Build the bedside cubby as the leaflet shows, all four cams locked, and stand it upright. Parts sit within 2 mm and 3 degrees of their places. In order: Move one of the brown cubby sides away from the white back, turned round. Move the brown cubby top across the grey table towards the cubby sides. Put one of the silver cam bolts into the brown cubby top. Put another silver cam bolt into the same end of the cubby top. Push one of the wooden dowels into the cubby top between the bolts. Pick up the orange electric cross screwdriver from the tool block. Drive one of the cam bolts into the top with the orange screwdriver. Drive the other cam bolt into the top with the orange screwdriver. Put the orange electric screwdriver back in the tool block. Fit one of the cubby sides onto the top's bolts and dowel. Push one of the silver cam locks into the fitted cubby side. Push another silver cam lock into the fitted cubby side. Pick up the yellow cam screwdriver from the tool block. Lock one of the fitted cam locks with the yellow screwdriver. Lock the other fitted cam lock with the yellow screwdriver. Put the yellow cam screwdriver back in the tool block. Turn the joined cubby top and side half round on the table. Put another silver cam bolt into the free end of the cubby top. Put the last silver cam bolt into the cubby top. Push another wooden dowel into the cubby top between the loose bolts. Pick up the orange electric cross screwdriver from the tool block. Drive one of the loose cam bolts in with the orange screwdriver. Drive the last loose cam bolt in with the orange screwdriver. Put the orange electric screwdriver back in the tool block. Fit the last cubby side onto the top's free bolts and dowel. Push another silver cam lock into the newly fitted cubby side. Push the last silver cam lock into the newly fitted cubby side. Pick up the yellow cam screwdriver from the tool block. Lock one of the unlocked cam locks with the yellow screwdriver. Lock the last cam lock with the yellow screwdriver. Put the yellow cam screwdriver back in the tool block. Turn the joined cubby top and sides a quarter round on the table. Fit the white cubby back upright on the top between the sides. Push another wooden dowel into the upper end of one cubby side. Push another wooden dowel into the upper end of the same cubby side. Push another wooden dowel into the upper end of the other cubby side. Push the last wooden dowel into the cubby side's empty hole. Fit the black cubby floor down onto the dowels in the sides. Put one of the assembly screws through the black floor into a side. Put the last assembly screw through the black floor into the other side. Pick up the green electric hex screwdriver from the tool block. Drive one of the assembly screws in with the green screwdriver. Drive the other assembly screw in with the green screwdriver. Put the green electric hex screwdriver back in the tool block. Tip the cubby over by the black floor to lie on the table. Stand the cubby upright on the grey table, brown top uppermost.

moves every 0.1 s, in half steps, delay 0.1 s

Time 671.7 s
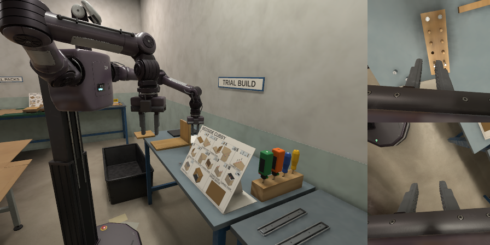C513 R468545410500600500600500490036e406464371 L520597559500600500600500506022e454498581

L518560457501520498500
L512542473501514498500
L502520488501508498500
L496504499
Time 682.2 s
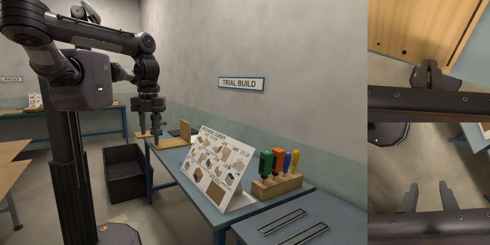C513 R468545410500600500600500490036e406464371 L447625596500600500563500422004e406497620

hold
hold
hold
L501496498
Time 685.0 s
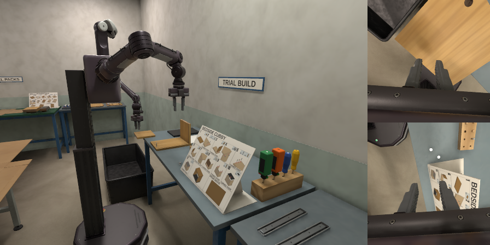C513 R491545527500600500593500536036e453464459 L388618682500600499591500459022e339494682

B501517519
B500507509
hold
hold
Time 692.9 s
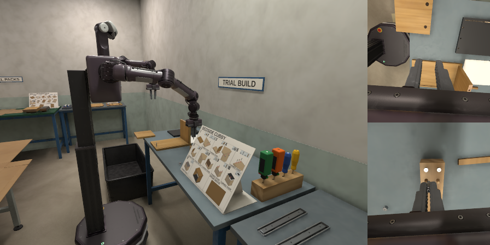C513 R516603579500600500591500541004e473498527 L432546671499600500591501541022e362466688

R417496557
R408500546
R403506537
R404508532
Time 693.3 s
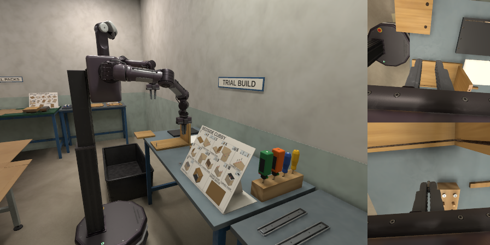C513 R497603592500600500591500541004e472498530 L432546671499600500591501541022e362466688

R402508530e494508515
R402508530e492508522
R402510530e490512532
R402510530e487520534
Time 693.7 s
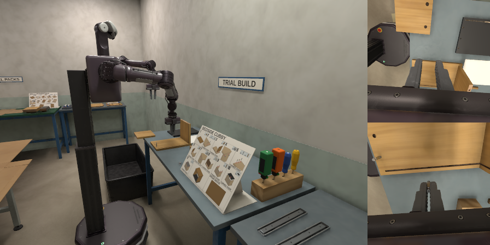C513 R475605599500600500591500541004e471500533 L432546671499600500591501541022e362466688

R401512532e484524537
R406514535e479524547
R408520536e473528555
R411526541e467530557
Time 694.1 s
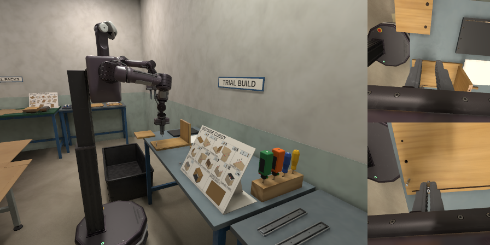C513 R454608607500600500591500541004e468505541 L432546671499600500591501541022e362466688

R416532543
R436534536
R455534525
R478534511
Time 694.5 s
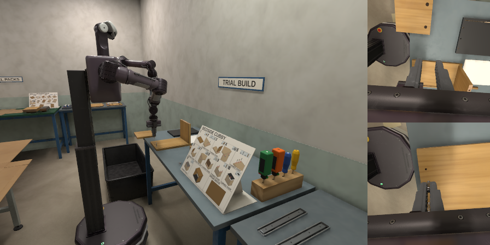C513 R437616617500600500591500541004e459513554 L432546671499600500591501541022e362466688

R493530501
R500516497
hold
hold
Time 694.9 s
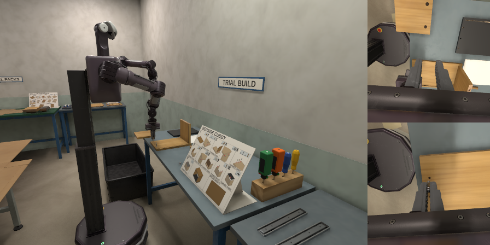C513 R437621617500600500591500541004e457515555 L432546671499600500591501541022e362466688

hold
hold
hold
R503498497
hold
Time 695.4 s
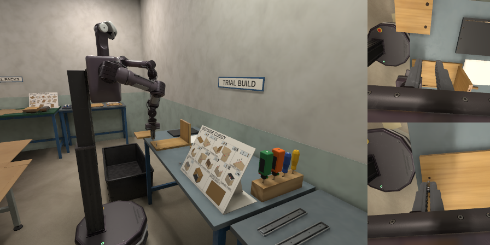C513 R436621617500600500591500541004e457515555 L432546671499600500591501541022e362466688

hold
hold
R499506498
R499512498502500499500
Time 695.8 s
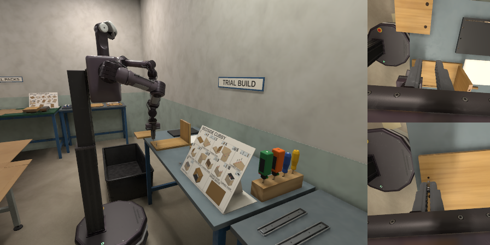C513 R437621617500600500591500541004e457515555 L432546671499600500591501541022e362466688

R499514498
R499512498
R499510498
R500508497
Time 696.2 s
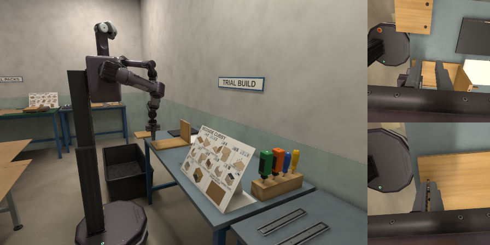C513 R437624617500600500591500541004e456517556 L432546671499600500591501541022e362466688

R500506497
R500506497500502500500
R502506496500514500500
R502506496500532500500
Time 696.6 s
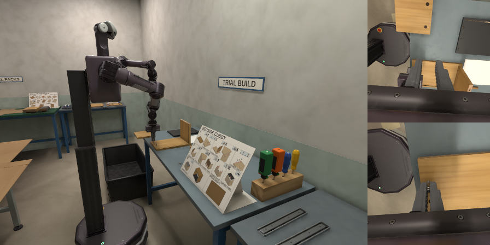C513 R437625618500600500591500540004e455518556 L432546671499600500591501541022e362466688

R502506496500550500500
R502506496502564499500e495518494
R502506496500570497500
R503506497500568500500
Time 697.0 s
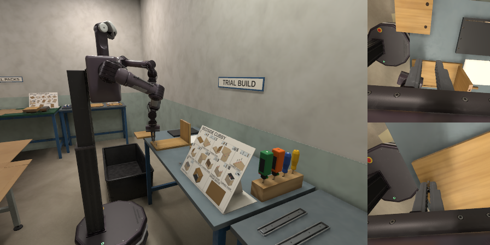C513 R437625618500600501600500507004e455521554 L432546671499600500591501541022e362465688

R505506496500556500500
R503506495502542499500
R503506495500524497500
hold
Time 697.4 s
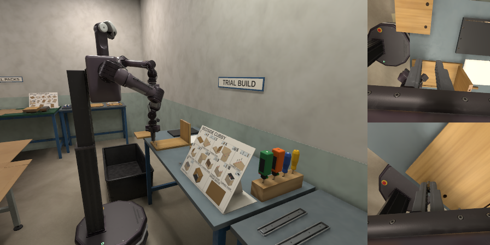C513 R437625618500600501594500466004e454525552 L432546671499600500591501541022e362465688

hold
hold
hold
hold
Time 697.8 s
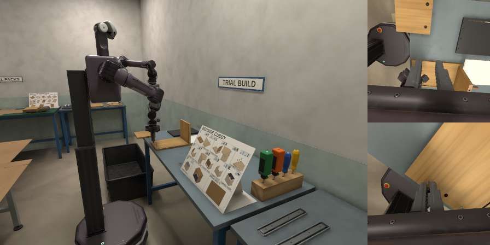C513 R437625618500600501593500463004e454525552 L432546671499600500591501541022e362465688

R503502495
R503498495499500498518
hold
hold
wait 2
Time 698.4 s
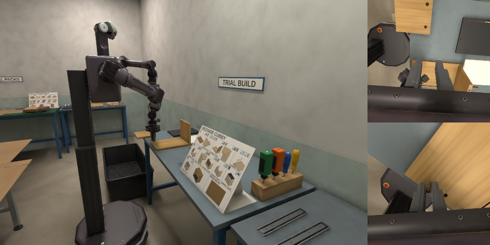C513 R437625617501600500593500463017e454525552 L432546671499600500591501541022e362465688

hold
R499496498
R499484498
R499470496
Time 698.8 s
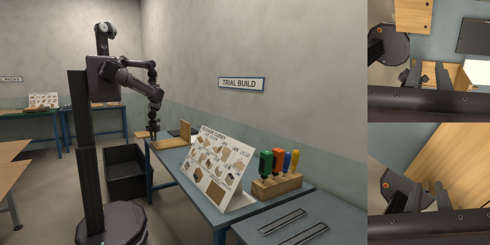C513 R437624617501600500593499463022e454525552 L432546671499600500591501541022e362465688

R499466496
R500468497
R499478498
hold
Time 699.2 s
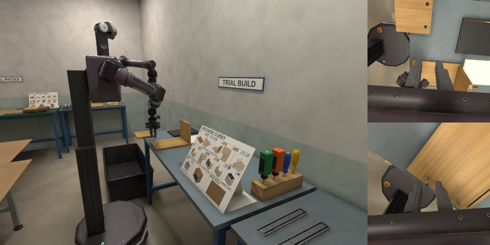C513 R438618617501600500593499463022e456522551 L432546671499600500591501541022e362465688

hold
hold
hold
R517494486
R538488473
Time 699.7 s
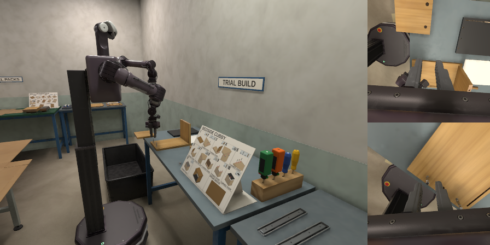C513 R437617617501600500593499463022e456522551 L432546671499600500591501541022e362465688

R560482460e533478459
R575478449501498502500e538472449
R581478444501494502500
R583480443500492500500
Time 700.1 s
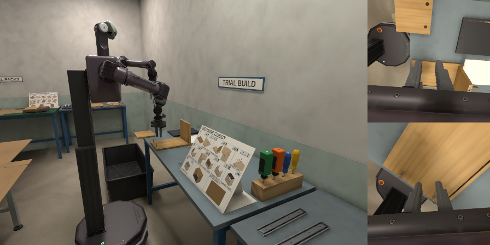C513 R452613608500600501593500464022e463518542 L432546671499600500591501541022e362465688

R581482444500490500500
R583484446500486500500
R583486446500484500500
R581488444500482500500
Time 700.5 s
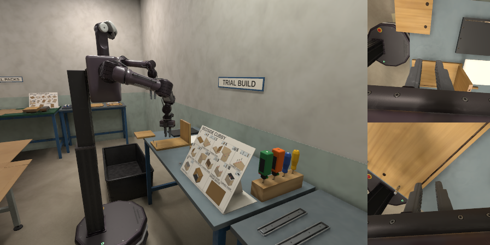C513 R471610596500600501596500473022e469513529 L432546671499600500591501541022e362466688

R583490443500478500500e513472468
R586492443499476498500
R584494445499474498500
R581496444500472500500
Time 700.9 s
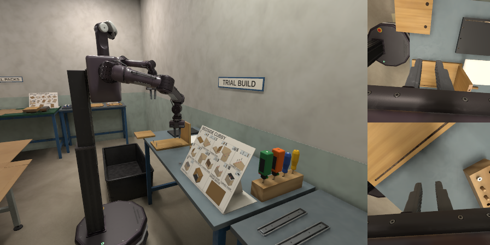C513 R490608585500600500600500490022e472507520 L432546671499600500591501541022e362466688

R581498444500470500500
R584498445500468500500
R584498445500468500500
R581498444500468500500
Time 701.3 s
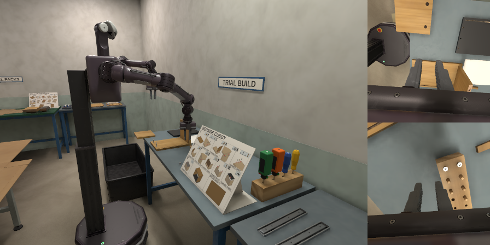C513 R511608571499600500599500517022e473503517 L432546671499600500591501541022e362466688

R581498444500468500500
R578500447500470500500
R559512461500476500500
R535522476499484498500
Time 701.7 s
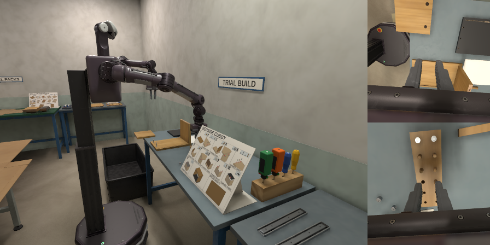C513 R526608561499600500593501536022e473504521 L432546671499600500591501541022e362466688

R512514487
R500502494
R495498497502500499500
hold
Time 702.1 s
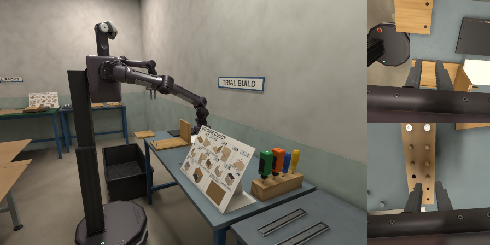C513 R530611559499600500591501540022e471507527 L432546671499600500591501541022e361466688

hold
hold
hold
R493498498
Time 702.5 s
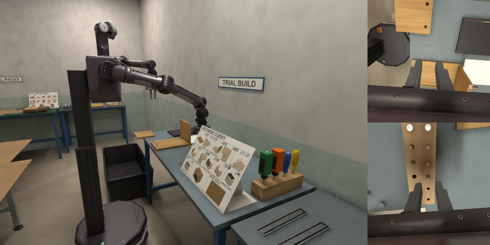C513 R530611559499600500591500540022e471507526 L432546671499600500591501541022e362466688

hold
R493498498
hold
R495498497
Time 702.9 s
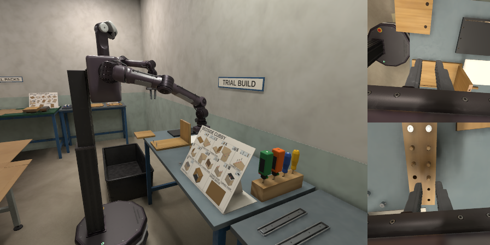C513 R529611560500600500591500540022e471507526 L432546671499600500591501541022e362466688

hold
R495506497
R495522497
R495532497
R495530497499500498500e484528534
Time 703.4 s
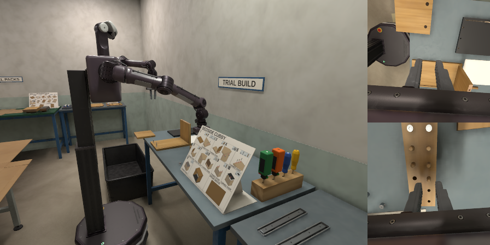C513 R529614559499600500591501540022e471509528 L432546671499600500591501541022e362466688

R495526497e483526533
R495522497e480530535
R495516497e481528530
hold
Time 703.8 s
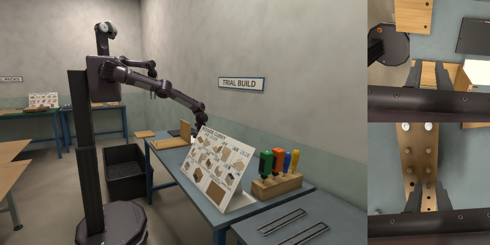C513 R529621560500600499591500540022e467514533 L432546671499600500591501541022e362466688

hold
hold
R493498495500500500478
hold
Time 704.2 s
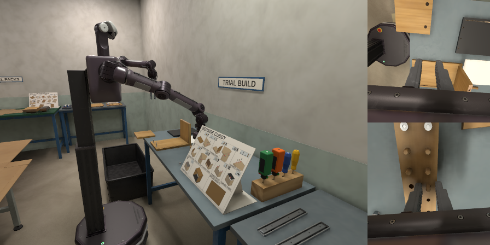C513 R530622560500600499591500540022e466516535 L432546671499600500591501541022e362466688

hold
hold
hold
hold
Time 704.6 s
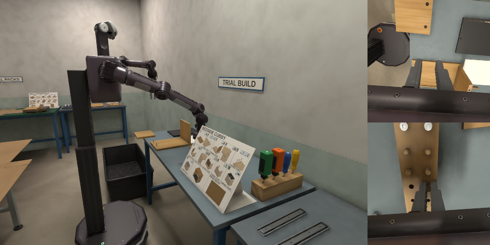C513 R530622560500600499591500540006e466516535 L432546671499600500591501541022e362466688

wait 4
R492494494
hold
R492494494
hold
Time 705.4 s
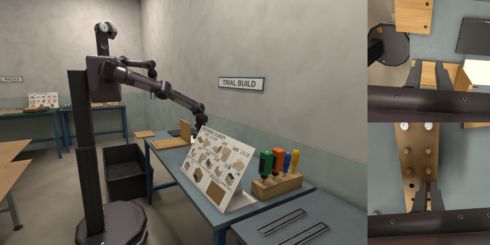C513 R529622559500600499591500541006e467515534 L432546671499600500591501541022e362466688

hold
R493484495
R493468495
R490448495
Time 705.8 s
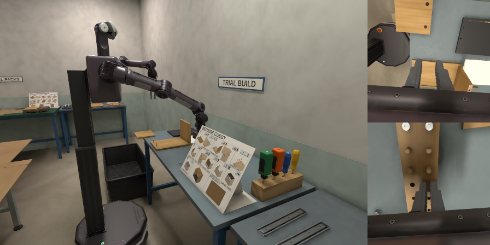C513 R529618559500600499591500541006e469512530 L432546671499600500591501541022e362466688

R483438499
R456446516
R422464537
R404480547
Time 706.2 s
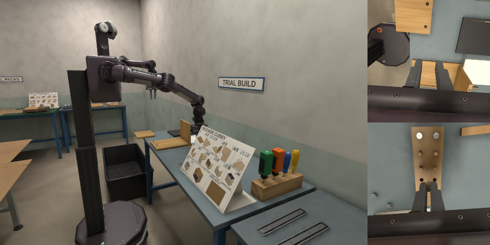C513 R523608562500600500592500540006e473504520 L432546671499600500591501541022e362466688

R401492550
R402498551e500500503
R402500551501500502500e500502513
R404500550e499506517
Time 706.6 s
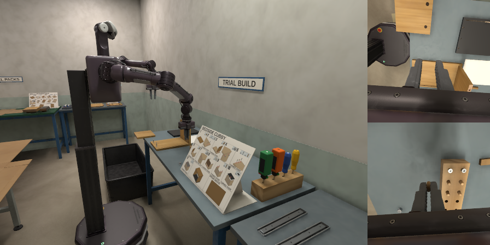C513 R502606574500600499591500540006e473502515 L432546671499600500591501541022e362466688

R402500549
R402500549
R405498549
R404498550
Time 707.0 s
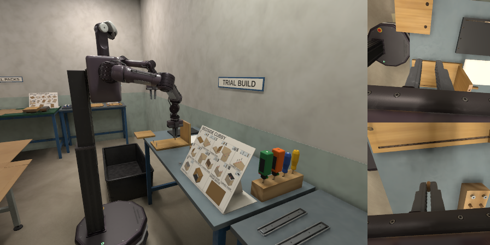C513 R481607585500600500592500540006e473503518 L432546671499600500591501541022e362466688

R402502549
R405506549e487518556
R407514548e482520562
R408526546e476528562
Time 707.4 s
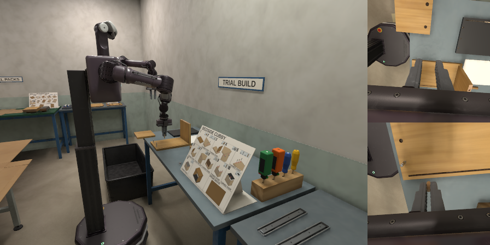C513 R460608596500600500592500540006e471507528 L432546671499600500591501541022e362466688

R413536542
R431540533
R451540523
R475538511
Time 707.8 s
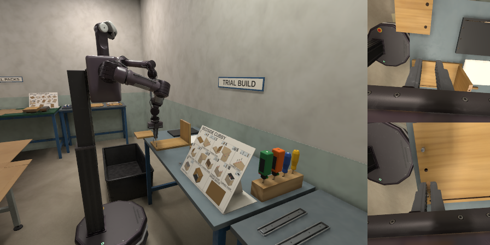C513 R443616605500600500591500540006e465514541 L432546671499600500591501541022e362466688

R493532501
R500516497
hold
hold
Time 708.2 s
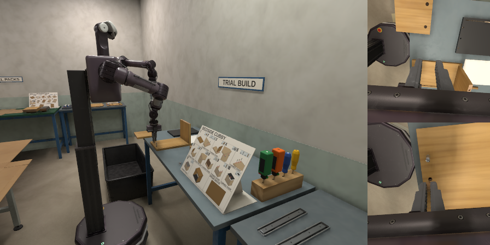C513 R441621607500600500592500540006e462519544 L432546671499600500591501541022e362466688

hold
hold
hold
R500500497
R504502499
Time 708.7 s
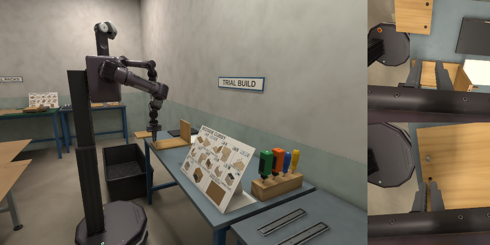C513 R441621606500600500591500540006e462519544 L432546671499600500591501541022e362466688

hold
hold
hold
R500504497
R500512497
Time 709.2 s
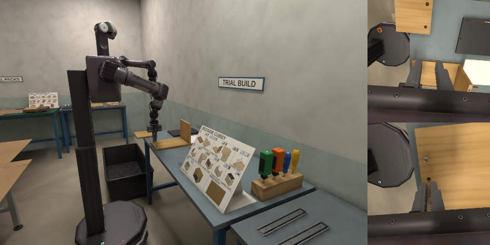C513 R441622607500600500591500540006e462519544 L432546671499600500591501541022e362466688

R500514497
R500510497
R499508498
R499508498
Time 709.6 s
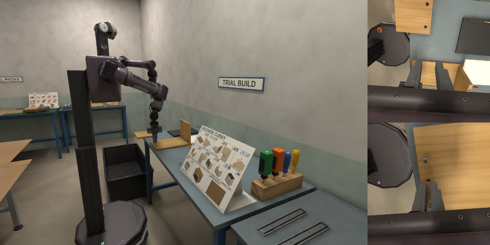C513 R442625607500600500591500540006e461520544 L432546671499600500591501541022e362466688

R499508496
R497508497
hold
hold
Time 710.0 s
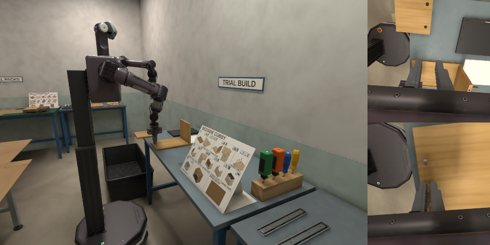C513 R442626607500600500592500540006e461521544 L432546671499600500591501541022e362466688

hold
R500506497
R500510497
R500512497
R500514497
